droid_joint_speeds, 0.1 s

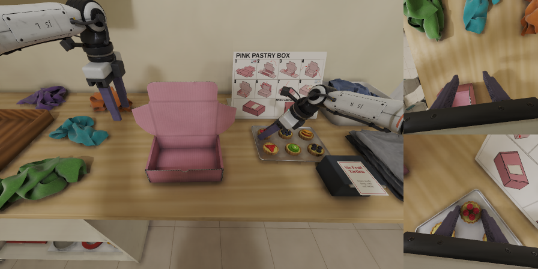R joints 86 37 -106 53 -64 50 -38, 678 -270 21, 33 33 -88, 71 -71 0, 57. L joints 109 26 -115 52 -69 89 -68, 610 273 184, 1 4 -100, 100 -1 1, 64. Torso joints 371. Base. Camera 153 1 505, 73 1 -69, 1 -100 0

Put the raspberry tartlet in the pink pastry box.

[0.20, 0.09, -0.03, 0.21, -0.06, 0.10, 0.17, 0.57, 0.00, 0.01, 0.00, 0.02, 0.00, -0.01, 0.01, 0.50, 0.002, 0.000, 0.000, 0.00]
